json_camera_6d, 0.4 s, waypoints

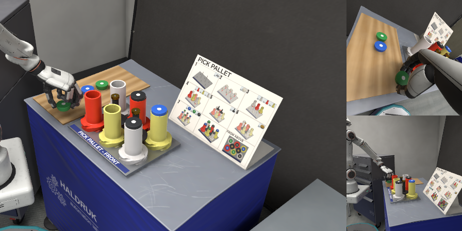R -455 -50 1700, -6 80 59, 98 -8 21, 51, tips 21 28 176, 34 100 178, 9 101 178, -14 58 83, -31 59 75. Base. Camera 1053, 6 -81 -59
{"arm": {"position": [-0.455, -0.050, 1.700], "rotation": [-0.213, -0.591, 0.778, 0.975, -0.080, 0.207], "gripper": 0.051, "thumb": [0.021, 0.028, 0.176], "index": [0.034, 0.100, 0.178], "middle": [0.009, 0.101, 0.178], "ring": [-0.014, 0.058, 0.083], "little": [-0.031, 0.059, 0.075]}, "base": [0.000, 0.000, 0.000]}

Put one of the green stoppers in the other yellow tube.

{"arm": {"position": [-0.429, -0.116, 1.640], "rotation": [-0.213, -0.585, 0.783, 0.975, -0.074, 0.210], "gripper": 0.037, "thumb": [0.022, 0.043, 0.174], "index": [0.033, 0.091, 0.176], "middle": [0.009, 0.093, 0.176], "ring": [-0.015, 0.060, 0.079], "little": [-0.031, 0.059, 0.073]}, "base": [0.000, 0.000, 0.000]}
